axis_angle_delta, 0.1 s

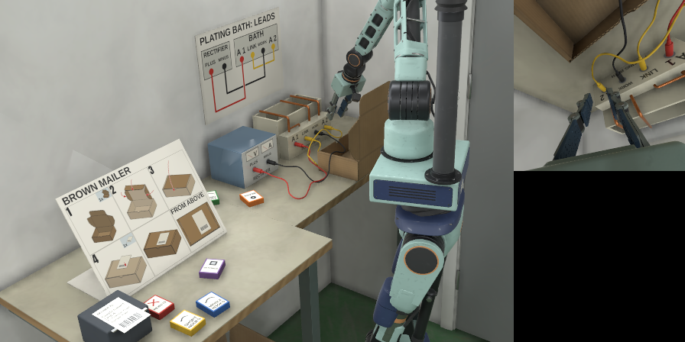R 372 -486 120, 39 -33 -86, 64 77 0, 35. Base. Camera -263 1684 993, 37 -82 -43, -93 -37 -8

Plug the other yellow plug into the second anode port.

position: -0.6 1.1 0.6; rotation: -0.07 -0.08 -0.99 8.8; gripper: 3.2
base: 0.0 0.0 0.0
